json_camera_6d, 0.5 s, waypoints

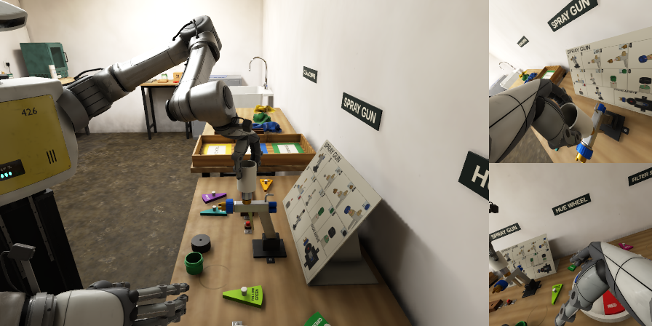R -163 220 490, 34 18 92, 94 0 -35, 104, tips 9 -10 133, 25 112 135, 6 113 135, -11 113 131. L 6 19 759, 1 91 41, -55 34 -76, 47, tips 13 -19 134, 25 -82 135, 7 -82 135, -11 -44 68. Base. Camera 596, -1 -92 -40
{"right": {"position": [-0.163, 0.220, 0.490], "rotation": [0.063, -0.984, 0.165, 0.937, 0.001, -0.350], "gripper": 0.104, "thumb": [0.009, -0.010, 0.133], "index": [0.025, 0.112, 0.135], "middle": [0.006, 0.113, 0.135], "ring": [-0.011, 0.113, 0.131]}, "left": {"position": [0.006, 0.019, 0.759], "rotation": [0.838, 0.214, -0.501, -0.545, 0.344, -0.764], "gripper": 0.047, "thumb": [0.013, -0.019, 0.134], "index": [0.025, -0.082, 0.135], "middle": [0.007, -0.082, 0.135], "ring": [-0.011, -0.044, 0.068]}, "base": [0.000, 0.000, 0.000]}

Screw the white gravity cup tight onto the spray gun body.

{"right": {"position": [-0.163, 0.219, 0.490], "rotation": [0.063, -0.984, 0.167, 0.937, 0.001, -0.350], "gripper": 0.104, "thumb": [0.009, -0.010, 0.133], "index": [0.025, 0.112, 0.135], "middle": [0.007, 0.113, 0.135], "ring": [-0.011, 0.113, 0.131]}, "left": {"position": [0.006, 0.019, 0.760], "rotation": [-0.030, 0.405, -0.914, -1.000, -0.008, 0.030], "gripper": 0.031, "thumb": [0.014, -0.037, 0.131], "index": [0.024, -0.073, 0.134], "middle": [0.007, -0.073, 0.134], "ring": [-0.011, -0.045, 0.063]}, "base": [0.000, 0.000, 0.000]}
